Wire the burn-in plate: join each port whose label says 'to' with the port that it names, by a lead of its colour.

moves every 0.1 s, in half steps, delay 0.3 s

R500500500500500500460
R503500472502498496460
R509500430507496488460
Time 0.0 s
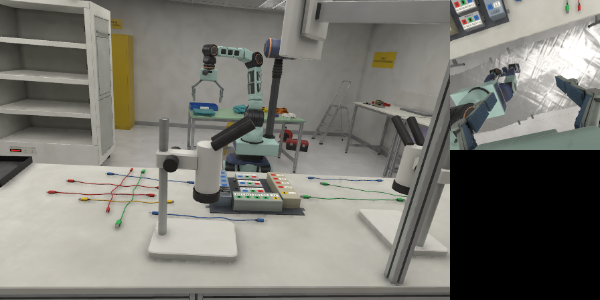C518 R477564667500600500400500492138e543503723

R512502408509494482460
R511500420511492482460
R509498438511492484460
R507500438509490484460
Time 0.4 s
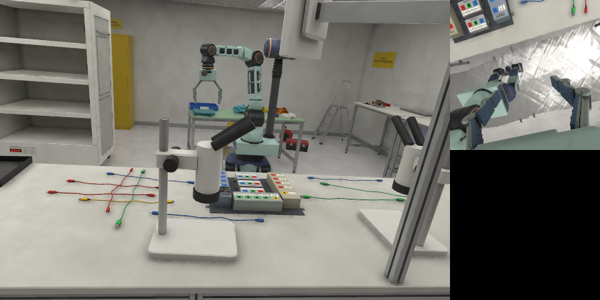C518 R478564660505600501401505491122e542500713

R507506420503484486460
R512506400494476492472
R519502393482472501500
R523500393470470509500
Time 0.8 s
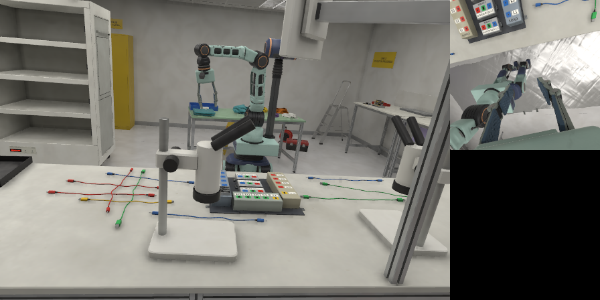C518 R481564642519598510403521484057e545501678

R521498395462470510500
R519500395462472508500
R517504391466472505500
R519508389468470501500
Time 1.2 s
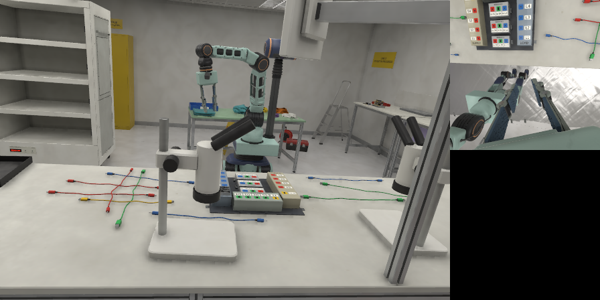C518 R485564619516599499409515461037e545504668

R521518393474470495500e492520450
R523526395482468491500
R525536395486468489500
R526544399486468489500
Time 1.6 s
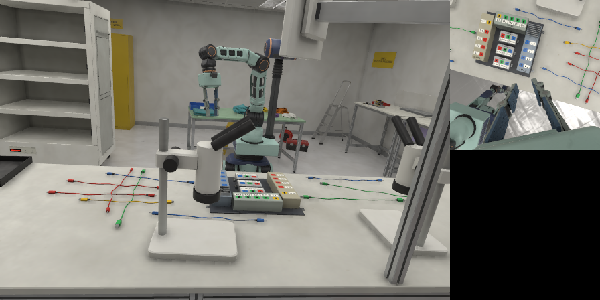C518 R489565596517596480420502440037e545505666

R528552407487468487500
R530558411489468487500
R532568413491466486500e463568430
R533574421491468486500
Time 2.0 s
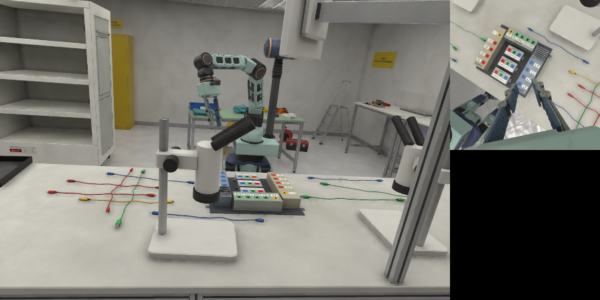C518 R494573574530592476437501423037e539513650

R535580425491468484500
R535582429491468484500
R537582434491470486500
R545584436489474487500
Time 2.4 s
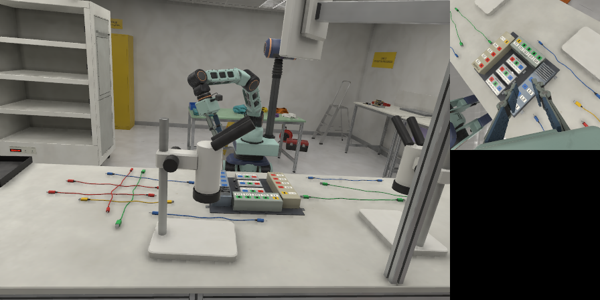C518 R501588556545587480458501409036e530528635

R556582448486478489500
R565578467486480491500
R578562501496478490500
R582542538509474488500e539504486
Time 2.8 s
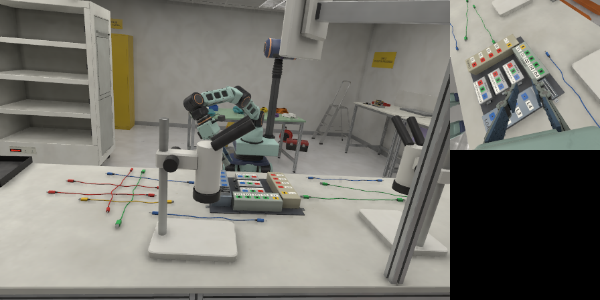C518 R510606541558580486479498402037e521548623

R576522557510478490500
R561508561
R538498548
hold
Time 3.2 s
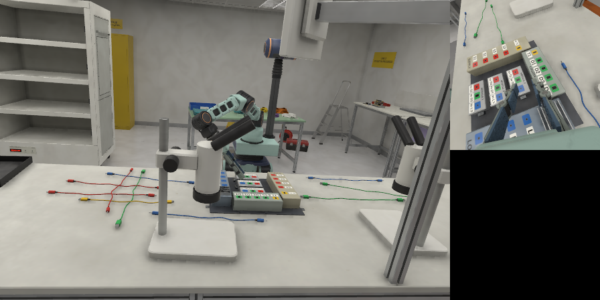C518 R526618544566575497497498400037e526553619

R500500502502498500500
hold
hold
B505501500
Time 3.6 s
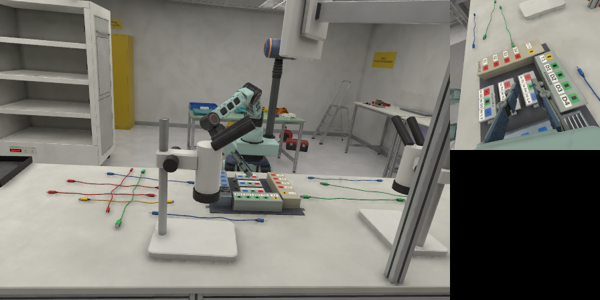C518 R533618552567575499499499400037e534543622

B518502501
B534503502
B546504503
B553506503
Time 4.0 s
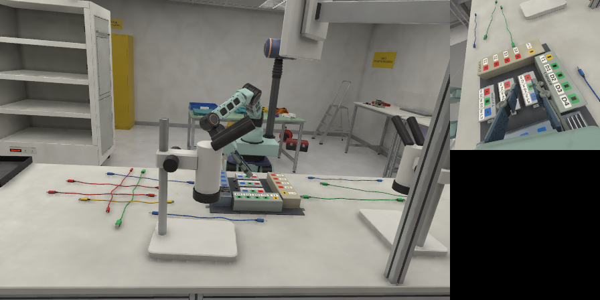C518 R534618551567574499500500400037e534544621

B554506502
B550505502
B540504502
B526503502
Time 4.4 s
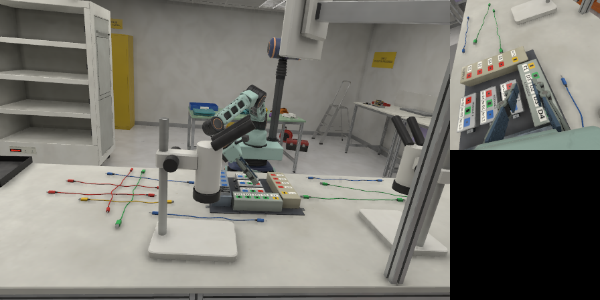C518 R539618530567574500500500400037e538544603

B511501501
hold
hold
hold
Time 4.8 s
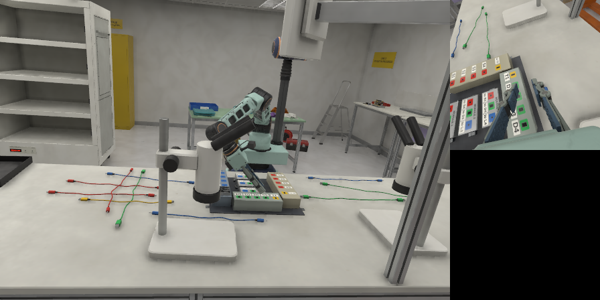C518 R543619514567574501501500400037e541544585

hold
hold
hold
R498510466
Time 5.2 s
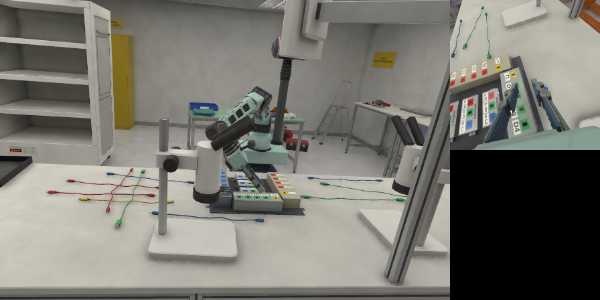C518 R542618515567574501501500400037e541544585

R496522432
R494532424
R498528438
R500516464
hold
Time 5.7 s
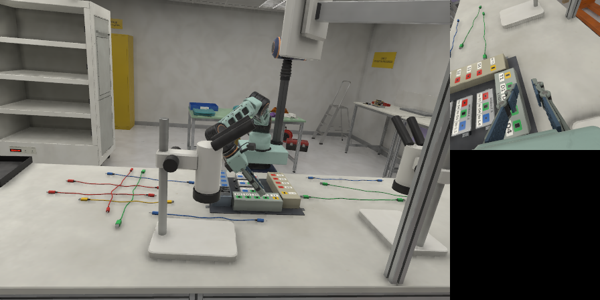C518 R542620507566575501501500400037e538552581

R500500496498502498500
hold
R498502500500502500497
R500516500
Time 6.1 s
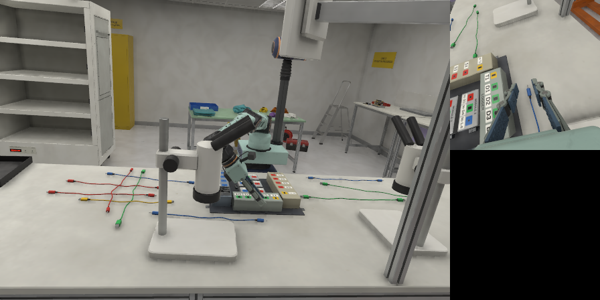C518 R541624499566575501501500400037e532568577

R502532500
R500548500
R500554500
R502558500500502500500
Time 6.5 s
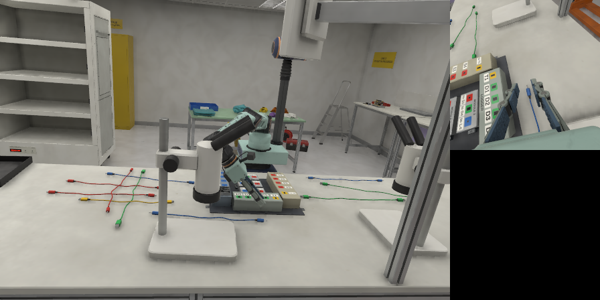C518 R541625499567574500500500400034e532568577

R506560498
R510552501
R512542501
R508524500498500500500
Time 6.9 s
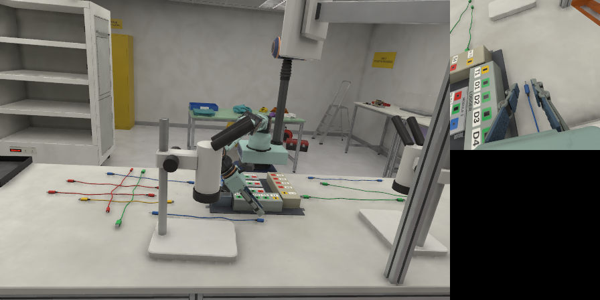C518 R541636498567574500499500400034e532571576

hold
hold
hold
R504516498
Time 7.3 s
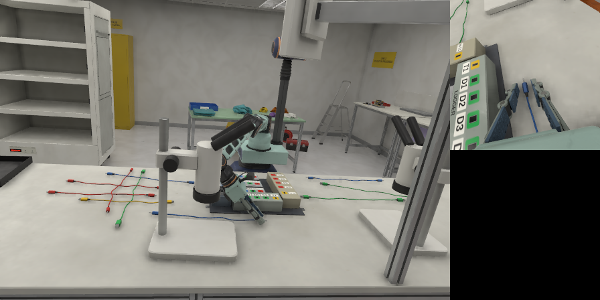C518 R543644499567574499499499400033e533574576

R504522498502500502500
R500502498500500500500
hold
hold
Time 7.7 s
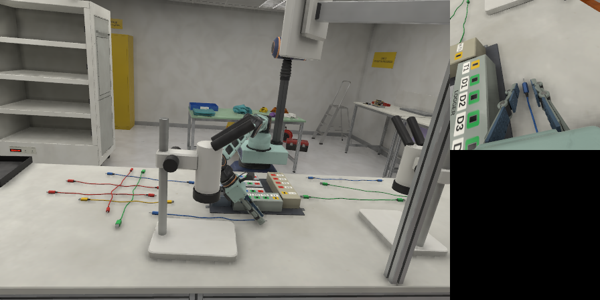C518 R543644499567574499499499400033e533574576

R502502500
hold
hold
R502502500500500500467
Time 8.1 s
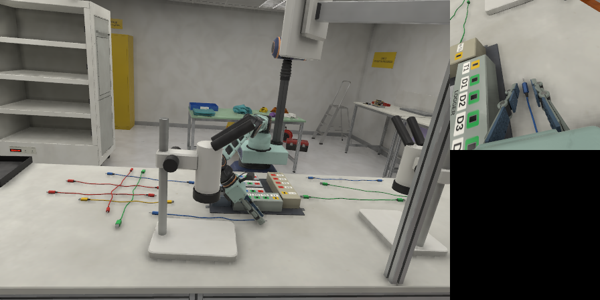C518 R543644498567574499500500400033e533574576

R502502500500502500500
hold
R500502500
hold
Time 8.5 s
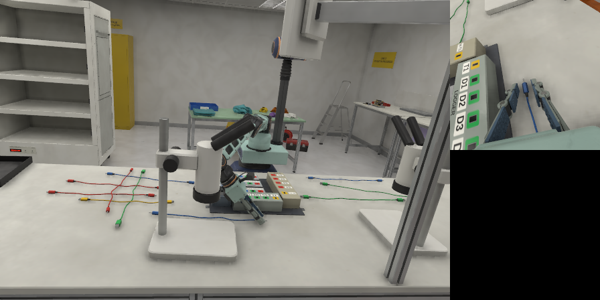C518 R543644498567574499500499400033e533574576

hold
hold
hold
hold
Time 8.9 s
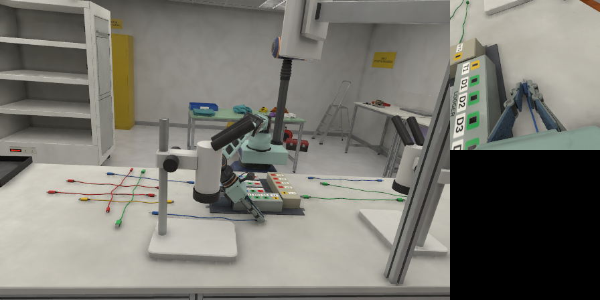C518 R543644499567574499499500400013e534572576

R498460508500500506500
R497422516501498514500
R499408526500496532500
R500420532501494548500
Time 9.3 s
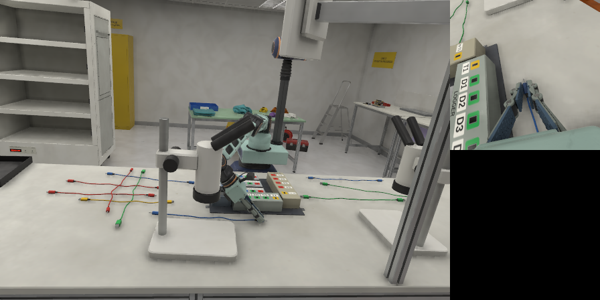C518 R543644499567574499499500400012e534572576

R498432542501494560500
R495444550500494564500e625398553
R495456556500494562500e625416561
R497466560498494562500
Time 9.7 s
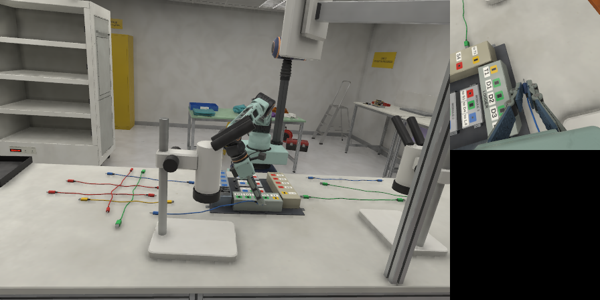C518 R543626505545589500501499400012e546550581

R494474562498494564500
R494478566498496564500
R496482566496496564500
R496484566496496564500e618496575
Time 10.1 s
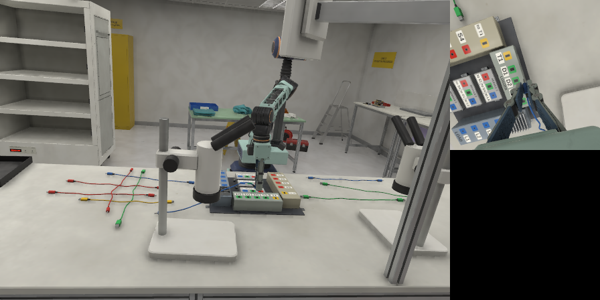C518 R542618518502600499505499400012e571529594

R496486568496496566500e626520573
R498492566496498564500
R496510568495500556500
R494532564495500546500
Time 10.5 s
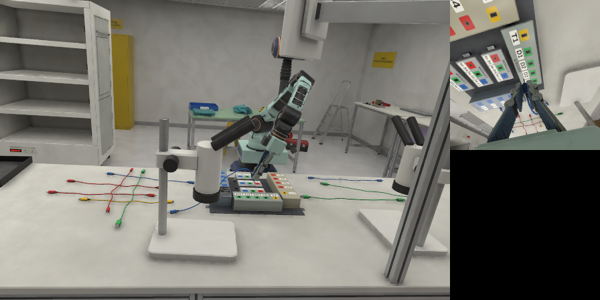C518 R541615533457590496509500400012e595523611

R494556542496500528500
R495568516
R498550502e515530483
Re504512492
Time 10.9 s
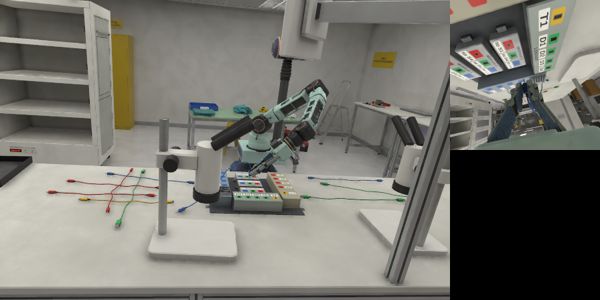C518 R539620547427568493510500400012e619533624

hold
hold
R496506502
R492514504500502500500
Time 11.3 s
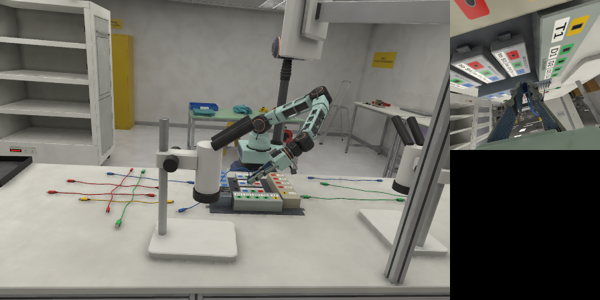C518 R539628548426567493509500400012e624540623

R492516506
R492516506
R496510504
hold
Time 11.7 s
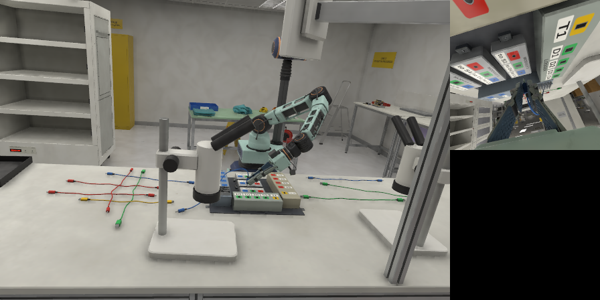C518 R538630549426567494508500400012e624541622

hold
hold
hold
hold
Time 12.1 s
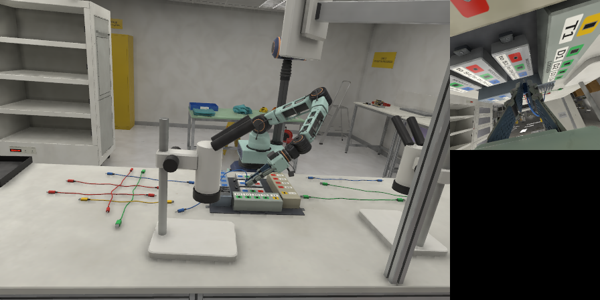C518 R537632549426567494508500400012e624542621

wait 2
R500502500
R498508500502502498500
R498512500
R498512498
R500510500
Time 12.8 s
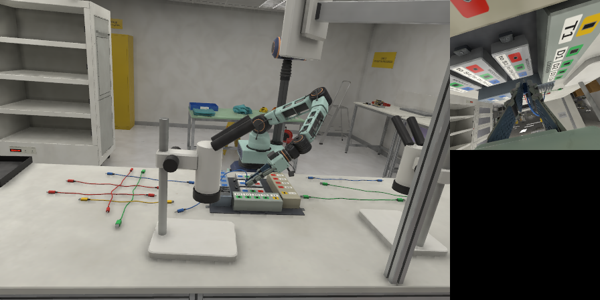C518 R537632549426567494508500400012e624541621

R500510500
R500510500
R500510500
R500508502
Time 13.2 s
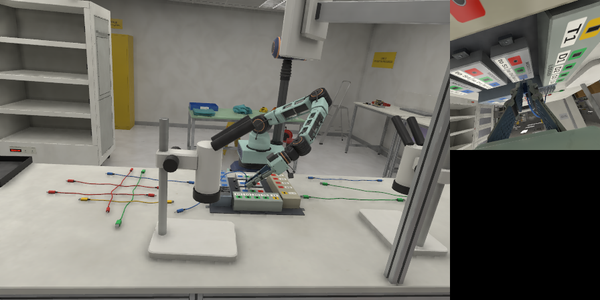C518 R537634549427568495507501400012e624542619

R502510502
R502510500
R502508500
hold
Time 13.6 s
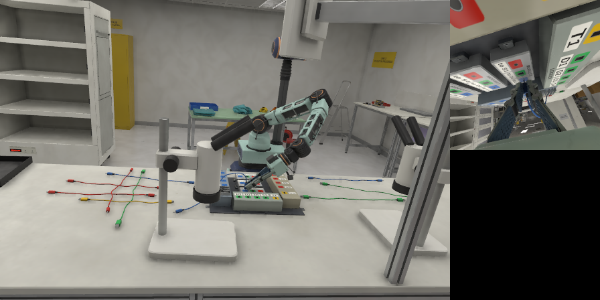C518 R537636549427568495507501400012e624544619

hold
R500500500500500500500
hold
hold
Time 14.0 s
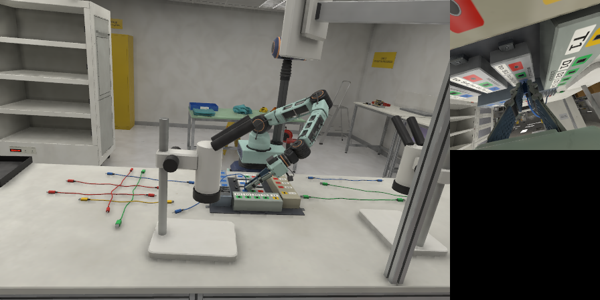C518 R537637549426567495507501400012e624544618

hold
hold
R500500500500500500511
hold
hold
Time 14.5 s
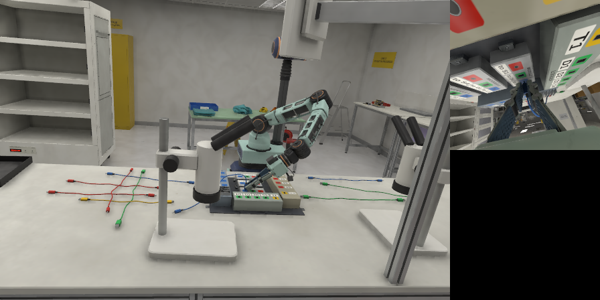C518 R537637549426567495507501400012e624544618

hold
R500494500
R496480500
R492470502
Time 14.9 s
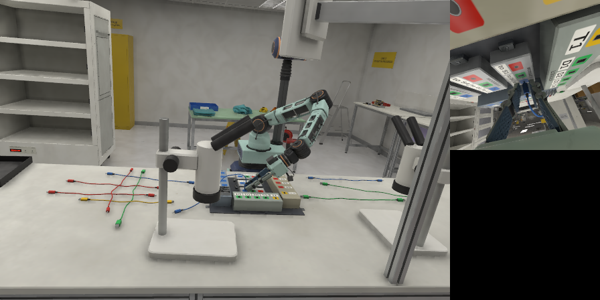C518 R537637549426567495507501400023e624544618

R486466501
R486474501
R492486500
R498496500500500500500
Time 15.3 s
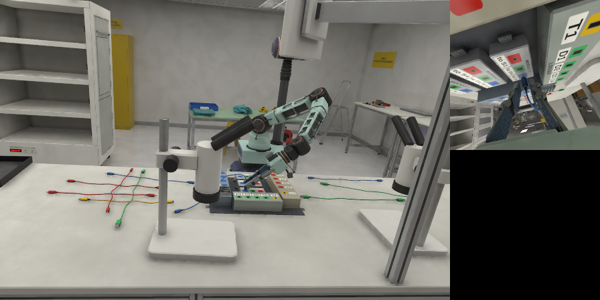C518 R536633549426568495508501400023e623542619

hold
hold
R500500498500500500477
hold
R500500500
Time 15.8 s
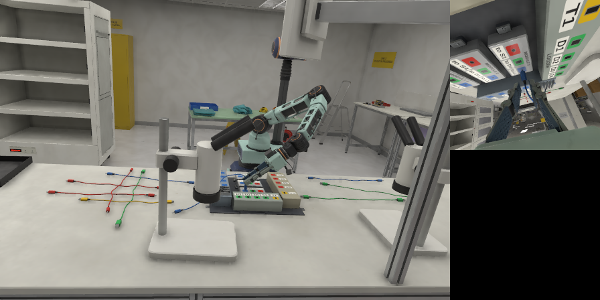C518 R534630549427568495508501400023e622539620

hold
hold
hold
hold
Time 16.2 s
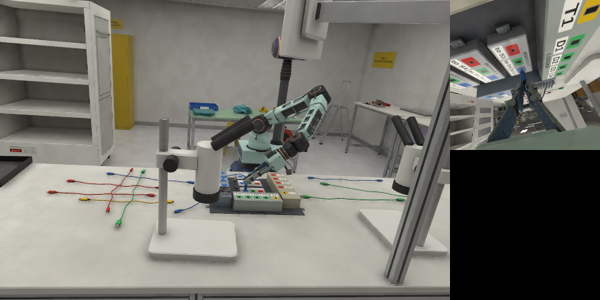C518 R534630549427568495508501400006e622539620

hold
hold
R500502498
R500504498
R500506498
